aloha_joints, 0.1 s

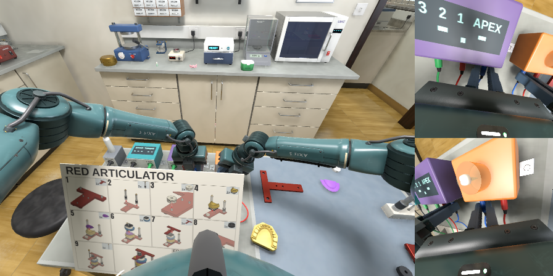R joints 72 32 -100 87 -101 44 63, 509 -55 45, 19 42 -89, -5 -90 -43, 11. L joints 89 14 -122 76 -85 49 57, 521 45 45, 11 -13 -98, -9 -99 12, 17. Torso joints 503. Base. Head 0 42. Camera 112 0 578, 74 0 -67, 0 -100 0
[1.555, 0.245, -2.125, 1.333, -1.484, 0.854, 0.997, 0.16, 1.265, 0.551, -1.740, 1.523, -1.760, 0.767, 1.098, 0.10, 0.503, 0.000, 0.000, 0.000, 0.000, 0.734]

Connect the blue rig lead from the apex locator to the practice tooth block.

[1.560, 0.252, -2.131, 1.355, -1.494, 0.849, 1.015, 0.16, 1.265, 0.548, -1.739, 1.514, -1.764, 0.762, 1.099, 0.00, 0.503, 0.000, 0.000, 0.000, 0.000, 0.734]
